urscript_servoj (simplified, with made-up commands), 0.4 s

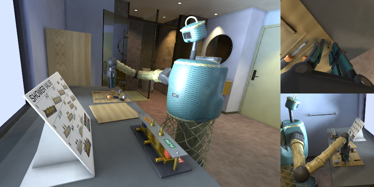R joints 146 100 50 124 -87 -107 -80, 478 -560 65, 0 1 -100, -95 -31 -1, 23. Torso joints 495. Base. Camera 1075 663 364, -60 -76 -25, -80 60 9
servoj([2.5476, 1.7419, 0.8813, 2.1601, -1.5241, -1.8727, -1.4039])
rq_move(202)
set_torso([0.495])
set_base([0.000, 0.000, 0.0000])

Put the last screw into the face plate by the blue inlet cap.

servoj([2.5478, 1.7427, 0.8769, 2.1627, -1.5312, -1.8722, -1.4169])
set_base([0.000, 0.000, -0.0003])
